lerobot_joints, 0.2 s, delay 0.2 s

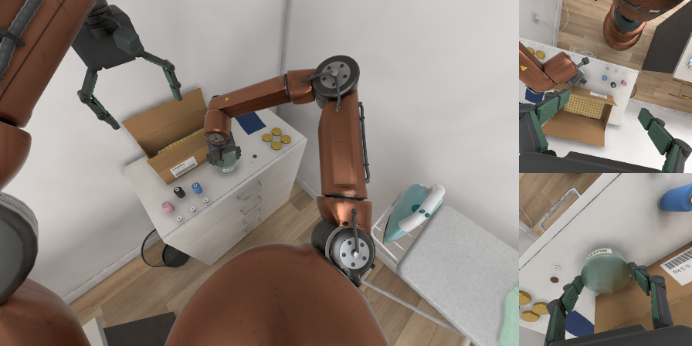R joints 121 68 -117 100 -81 62 -107, 621 -250 902, 25 -11 -96, 38 92 -1, 98. L joints 149 20 -102 42 146 -108 53, 584 -78 1276, 0 0 -100, 0 100 0, 138. Torso joints 282. Camera 144 -45 1568, 41 -35 -84, -65 -76 0
{"right_j1.pos": 121.3, "right_j2.pos": 67.9, "right_j3.pos": -117.1, "right_j4.pos": 100.1, "right_j5.pos": -80.9, "right_j6.pos": 62.0, "right_j7.pos": -107.1, "right_grip.pos": 71, "left_j1.pos": 149.2, "left_j2.pos": 20.1, "left_j3.pos": -102.3, "left_j4.pos": 42.3, "left_j5.pos": 145.7, "left_j6.pos": -107.7, "left_j7.pos": 53.5, "left_grip.pos": 100, "t1.pos": 282.4}

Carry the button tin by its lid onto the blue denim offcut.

{"right_j1.pos": 122.5, "right_j2.pos": 68.7, "right_j3.pos": -116.2, "right_j4.pos": 99.8, "right_j5.pos": -79.7, "right_j6.pos": 64.0, "right_j7.pos": -108.2, "right_grip.pos": 67, "left_j1.pos": 149.2, "left_j2.pos": 20.1, "left_j3.pos": -102.3, "left_j4.pos": 42.3, "left_j5.pos": 145.7, "left_j6.pos": -107.7, "left_j7.pos": 53.4, "left_grip.pos": 100, "t1.pos": 282.4}
